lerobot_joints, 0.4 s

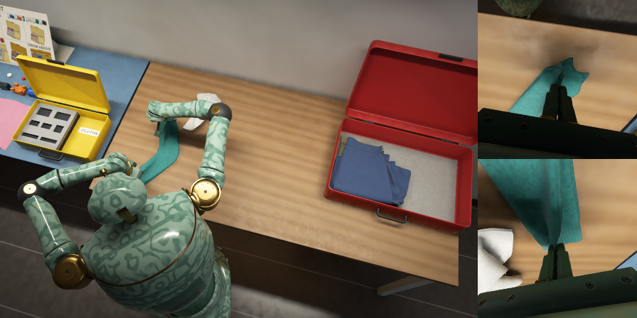R joints 117 45 -116 96 -132 81 -118, 633 -306 46, 35 -21 -91, 49 87 -1, 3. L joints 112 8 -104 107 109 -81 69, 440 -55 45, 10 -15 -98, 80 59 -1, 4. Torso joints 192. Base. Camera -325 -123 1457, 38 -22 -90, -54 -84 -2
{"right_j1.pos": 116.8, "right_j2.pos": 45.4, "right_j3.pos": -115.5, "right_j4.pos": 95.6, "right_j5.pos": -132.3, "right_j6.pos": 81.2, "right_j7.pos": -117.6, "right_grip.pos": 3, "left_j1.pos": 112.3, "left_j2.pos": 8.1, "left_j3.pos": -103.6, "left_j4.pos": 106.7, "left_j5.pos": 108.8, "left_j6.pos": -80.6, "left_j7.pos": 69.1, "left_grip.pos": 3, "t1.pos": 191.6, "forward.pos": 0.0, "left.pos": 0.0, "turn_left.pos": 0.0}

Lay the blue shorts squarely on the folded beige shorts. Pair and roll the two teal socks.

{"right_j1.pos": 113.3, "right_j2.pos": 41.8, "right_j3.pos": -114.9, "right_j4.pos": 90.9, "right_j5.pos": -132.5, "right_j6.pos": 78.8, "right_j7.pos": -116.3, "right_grip.pos": 0, "left_j1.pos": 109.4, "left_j2.pos": 10.0, "left_j3.pos": -104.7, "left_j4.pos": 105.0, "left_j5.pos": 105.9, "left_j6.pos": -79.5, "left_j7.pos": 65.7, "left_grip.pos": 0, "t1.pos": 191.6, "forward.pos": 0.0, "left.pos": 0.0, "turn_left.pos": 0.0}
